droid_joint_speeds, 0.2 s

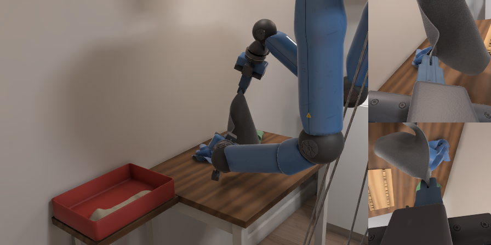R joints -22 7 124 -10 -108 -94, 490 -93 315, 41 -2 -91, 85 36 38, 2. L joints -3 -12 86 94 -48 -136, 468 26 174, 61 -78 -14, -72 -47 -51, 2. Torso joints 790. Base. Camera -374 1052 702, 67 -67 -33, -72 -70 -5

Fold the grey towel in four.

[0.07, -0.06, 0.02, 0.12, 0.05, 0.14, 1.00, 0.13, -0.04, 0.48, -1.04, -0.20, 1.16, 0.99, 0.000, 0.000, 0.000, 0.00]
